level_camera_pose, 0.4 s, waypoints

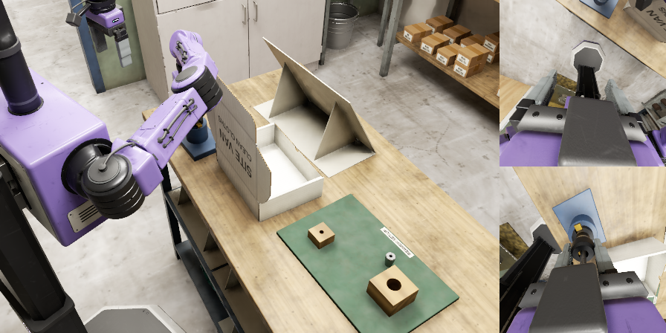R -189 910 1209, 0 100 0, 94 0 34, 42. L -357 649 1085, 0 100 0, 73 0 -69, 94. Base. Camera 1056, -1 70 72, 100 2 0
R453727552500600500594500534042 L411662521500600500573500431094 B500500500

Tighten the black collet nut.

R453727552500600500585500447032
